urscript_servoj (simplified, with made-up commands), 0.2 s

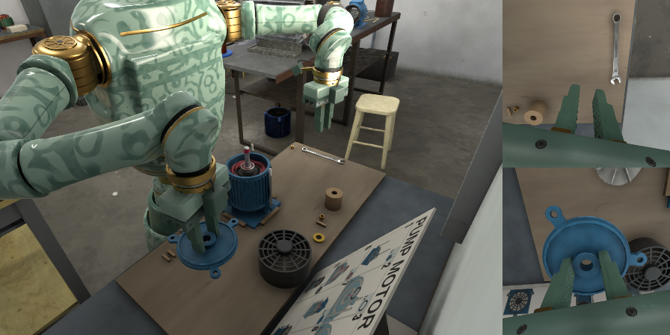R joints 85 53 -71 104 126 -123 83, 495 -277 154, 1 0 -100, -15 99 0, 31. L joints 97 44 -87 112 125 -112 90, 459 179 153, 0 0 -100, 25 97 0, 17. Torso joints 284. Base. Camera 802 -494 553, -54 60 -58, 77 64 -5
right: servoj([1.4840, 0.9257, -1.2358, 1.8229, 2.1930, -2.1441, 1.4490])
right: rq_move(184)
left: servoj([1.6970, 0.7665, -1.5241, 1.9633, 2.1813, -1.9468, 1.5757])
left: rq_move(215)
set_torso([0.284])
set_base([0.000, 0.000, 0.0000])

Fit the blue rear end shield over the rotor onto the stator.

right: servoj([1.6079, 0.8726, -1.2828, 1.8894, 2.3291, -2.2117, 1.5344])
right: rq_move(204)
left: servoj([1.6965, 0.7674, -1.5236, 1.9639, 2.1809, -1.9463, 1.5750])
set_base([0.000, 0.000, -0.0002])
